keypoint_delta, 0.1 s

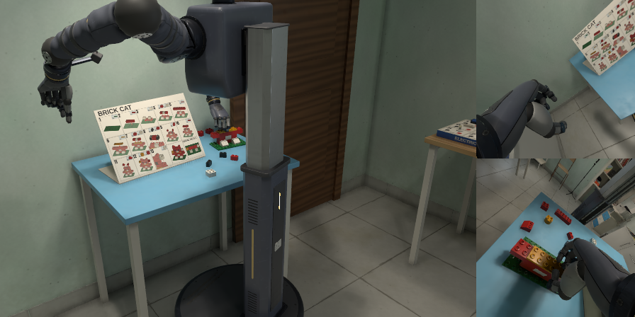R -76 659 1894, 0 100 1, 49 1 -87, 8, tips 18 31 102, 18 65 105, 7 44 74, -10 40 66, -21 39 59. L -499 350 1158, 0 100 0, 58 1 -81, 31, tips 15 -15 124, 15 -78 125, 6 -43 74, -10 -40 66, -21 -40 59. Base. Camera 722, 0 39 92, 100 1 0

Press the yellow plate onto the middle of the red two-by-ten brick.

R502510500503500491496500505t500506502i500492499m500500497r500500497l501500497 L500499504502500496497500503t500500500i500500500m500500500r500500500l500500500 B500500500
